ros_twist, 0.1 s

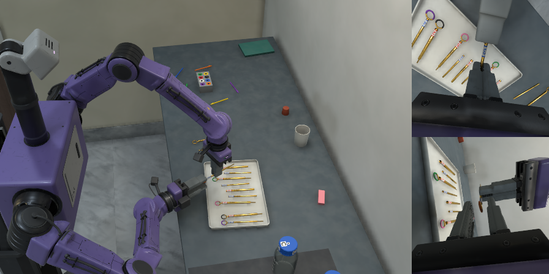R 498 109 100, 82 57 0, 0 0 100, 26. L 549 146 111, 0 0 -100, -57 82 0, 4. Camera 491 -1011 1364, 1 73 -69, 100 -2 0

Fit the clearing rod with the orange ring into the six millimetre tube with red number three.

right_twist: {linear: {x: 0.000, y: 0.000, z: 0.000}, angular: {x: 0.00, y: 0.00, z: 0.00}}
right_gripper: {position: 0.000}
left_twist: {linear: {x: 0.000, y: 0.000, z: 0.000}, angular: {x: 0.00, y: 0.00, z: 0.00}}
left_gripper: {position: 0.000}
